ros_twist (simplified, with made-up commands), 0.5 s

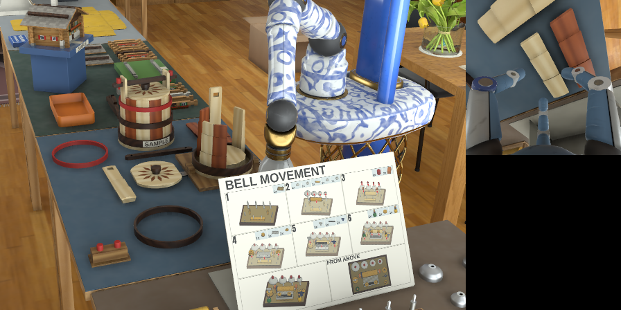R 472 334 58, 1 -1 -100, -35 94 -1, 68, tips 0 -42 147, 36 21 146, -36 21 146. Base. Camera 1337 1449 899, -50 -75 -44, -84 53 4

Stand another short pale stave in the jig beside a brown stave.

twist: {linear: {x: -0.003, y: 0.002, z: -0.005}, angular: {x: 0.00, y: 0.00, z: -0.01}}
gripper: {position: 0.068}
thumb: {thumb_x: 0.000, thumb_y: 0.000, thumb_z: 0.000}
index: {index_x: 0.000, index_y: 0.000, index_z: 0.000}
middle: {middle_x: 0.000, middle_y: 0.000, middle_z: 0.000}
cmd_vel: {linear: {x: 0.000, y: 0.000}, angular: {z: 0.000}}
